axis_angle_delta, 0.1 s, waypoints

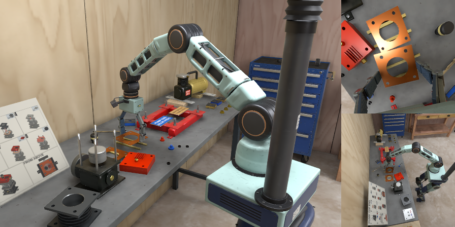R 641 -36 57, 1 0 -100, 100 7 1, 111. Base. Camera -294 757 605, 62 -70 -34, -74 -67 2

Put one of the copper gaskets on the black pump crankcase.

position: -2.1 4.9 5.3; rotation: -0.81 0.03 -0.58 0.2; gripper: 10.1
base: 0.0 0.0 0.0
